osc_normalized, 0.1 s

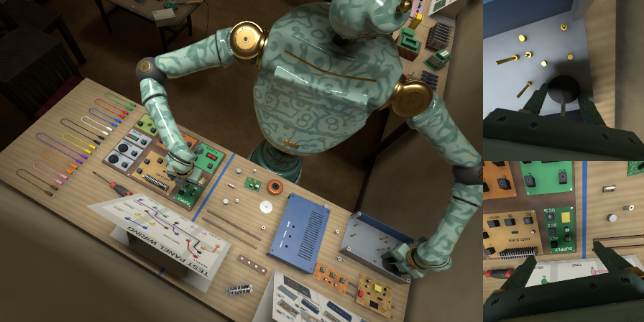R 394 -313 130, 0 1 -100, 0 100 1, 110. L 377 529 23, 5 -4 -100, 58 81 0, 58. Base. Camera 685 -91 1034, -45 -7 -89, -33 94 10

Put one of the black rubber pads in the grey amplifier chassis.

[0.000, 0.000, 0.000, 0.000, 0.000, 0.000, -1.00, 0.000, 0.000, 0.000, 0.000, 0.000, 0.000, -0.33, 0.000, 0.000, 0.000]
